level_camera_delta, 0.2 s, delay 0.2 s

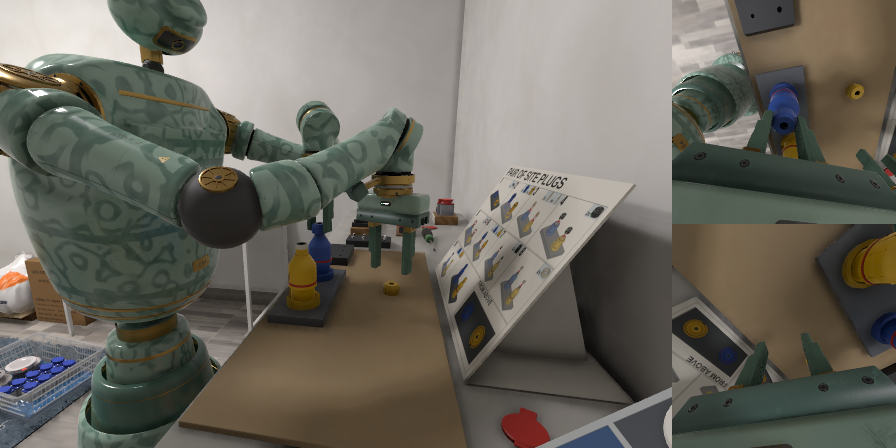R 93 191 540, 0 100 0, -81 0 59, 47. L -36 160 696, 0 100 0, 83 0 -56, 32. Camera 303, 0 22 98, 100 1 0

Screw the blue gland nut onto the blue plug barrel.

R500500500 L501502500500500500511
